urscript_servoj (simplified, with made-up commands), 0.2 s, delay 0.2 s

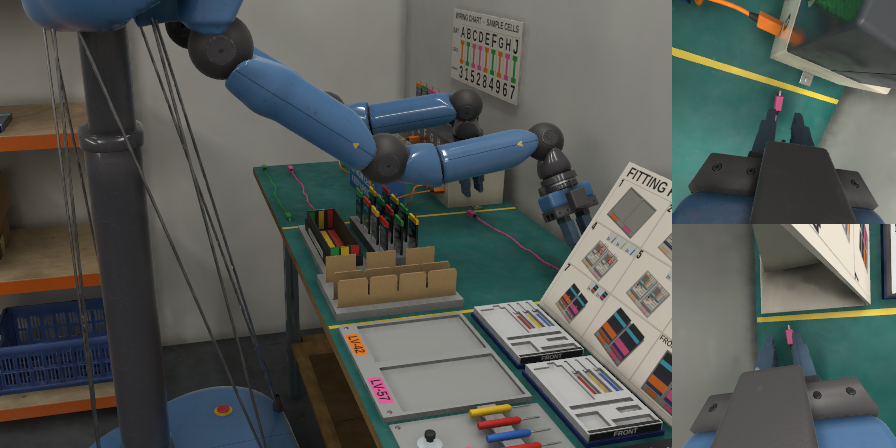R joints 9 48 53 -28 -84 79, 726 -424 72, 19 -50 -84, -98 -7 -18, 24. L joints -26 51 50 -16 -94 118, 695 -12 72, 23 19 -95, 97 6 24, 24. Torso joints 597. Base. Camera -121 -1540 622, 28 89 -35, 95 -30 -1
right: servoj([0.1572, 0.8315, 0.9172, -0.4890, -1.4598, 1.3747])
right: rq_move(191)
left: servoj([-0.4461, 0.8961, 0.8709, -0.2735, -1.6352, 2.0651])
left: rq_move(190)
set_torso([0.597])
set_base([0.000, 0.000, 0.0000])

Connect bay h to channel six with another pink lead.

right: servoj([0.1599, 0.8382, 0.8287, -0.4967, -1.3897, 1.4096])
left: servoj([-0.4428, 0.8966, 0.7921, -0.2731, -1.5604, 2.0870])
set_base([0.000, 0.000, -0.0001])
